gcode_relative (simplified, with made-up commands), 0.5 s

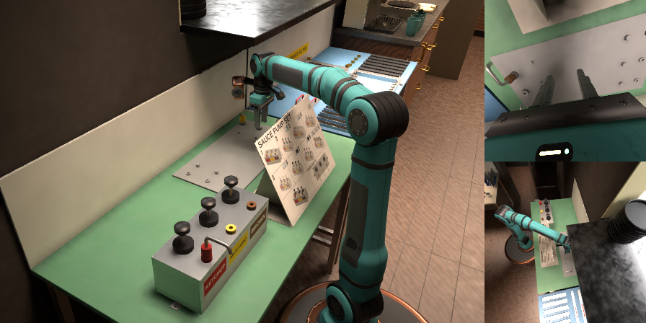R 588 -335 962, 0 1 -100, 1 100 1, 44. Base. Camera -27 892 1666, 41 -73 -54, -86 -51 3

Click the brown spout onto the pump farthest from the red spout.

G91 G1 X13.4 Y-116.3 Z-18.6 A0.1 B0.0 C0.6 S44.4
